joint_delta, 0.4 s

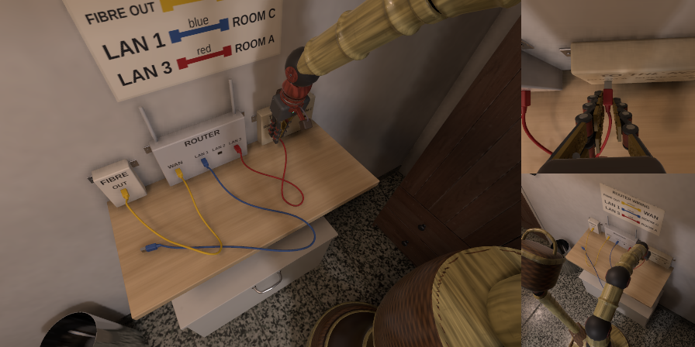R joints -29 12 50 70 -5 29 13, 640 319 74, 29 11 -95, 35 -94 0, 14. Torso joints 328. Camera 56 468 624, 62 -9 -78, -17 -99 -1

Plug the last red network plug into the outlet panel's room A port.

R501520491481502507497486
